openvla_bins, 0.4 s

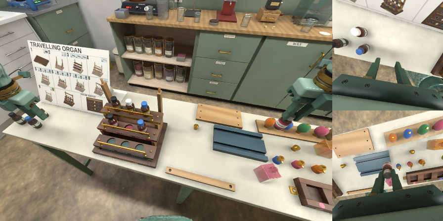R 392 17 411, -1 64 76, 97 18 -15, 19. L -508 19 520, 0 64 76, 97 18 -14, 41. Base. Head 0 50. Camera 519, 0 -64 -76

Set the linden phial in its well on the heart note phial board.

128 128 128 128 128 128 0 128 128 128 128 128 128 96 143 187 128 128 128
